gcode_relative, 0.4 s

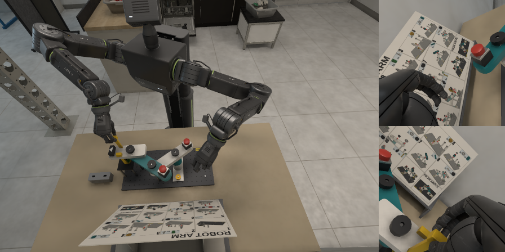R 466 46 299, 0 1 -100, 86 51 0, 10, tips 13 28 104, 20 50 105, 5 50 105, -8 36 47, -18 35 43. L 402 419 286, 0 0 -100, -97 26 0, 43, tips 12 -11 104, 20 -67 106, 6 -68 105, -8 -34 56, -18 -34 49. Base. Camera 657 515 899, -51 -29 -81, -45 89 -3

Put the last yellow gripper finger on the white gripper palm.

T1 G91 G1 X-1.0 Y0.0 Z-45.5 A1.4 B-0.3 C-0.5 S0.0
T2 G91 G1 X0.0 Y0.0 Z0.0 A0.0 B0.0 C0.0 S43.5
